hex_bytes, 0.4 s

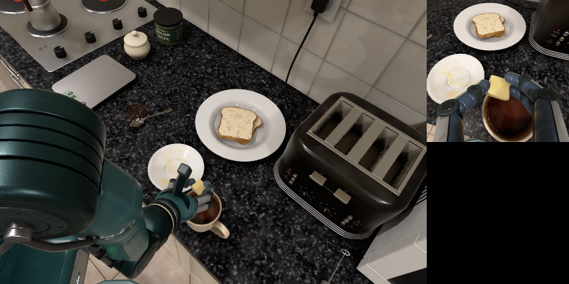R -6 556 264, 41 59 70, 89 -7 -46, 19, tips 0 -17 122, 10 15 122, -10 19 123. Camera 697, 4 83 56, 100 -5 0

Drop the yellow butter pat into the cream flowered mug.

6E38E87F7788799825D7780080381080080F80C800800800
